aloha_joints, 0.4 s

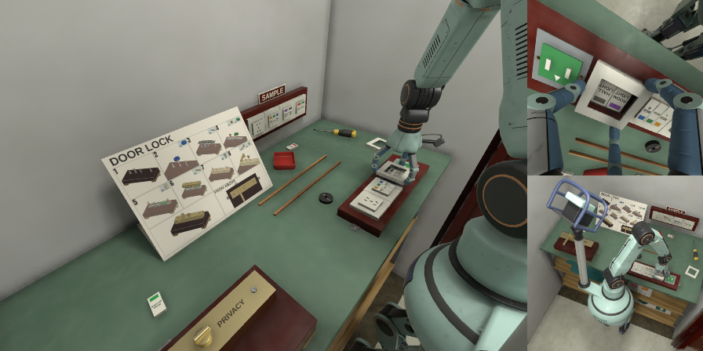R joints 39 18 130 10 27 -142, 269 -227 67, 0 0 -100, -7 100 0, 94, tips 0 -54 147, 49 27 147, -48 26 147. Torso joints 288. Base. Camera 27 482 547, 65 -47 -60, -63 -78 -6
[0.674, 0.316, 2.277, 0.176, 0.463, -2.470, 0.66, 0.000, -0.054, 0.147, 0.049, 0.027, 0.147, -0.048, 0.026, 0.147, 0.288, 0.000, 0.000, 0.000]

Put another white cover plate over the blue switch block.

[0.680, 0.333, 2.271, 0.169, 0.451, -2.493, 0.56, 0.000, -0.049, 0.147, 0.035, 0.022, 0.146, -0.033, 0.022, 0.146, 0.288, 0.000, 0.000, 0.000]
